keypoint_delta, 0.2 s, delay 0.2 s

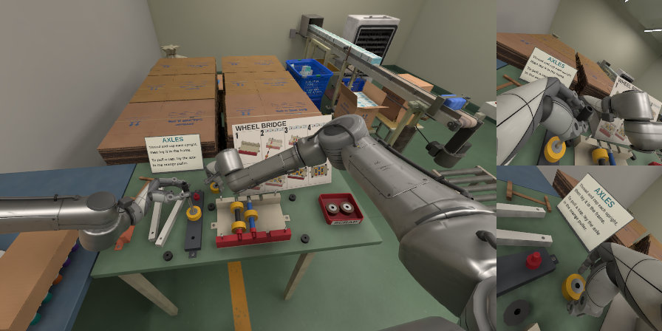R -137 639 549, 0 100 0, -60 0 80, 38, tips 12 13 134, 17 88 135, 7 47 80, -11 44 71. L -199 493 400, 85 40 33, 37 -1 -93, 12, tips 16 -36 134, 26 -63 135, 7 -65 135, -11 -47 60. Base. Camera 665, 0 69 72, 100 0 0

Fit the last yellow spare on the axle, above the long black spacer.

R500506499502500496497500504t500500500i500500500m500500500r500500500 L501506500495499510503499489t497483494i498507498m500508496r500500500 B500500500
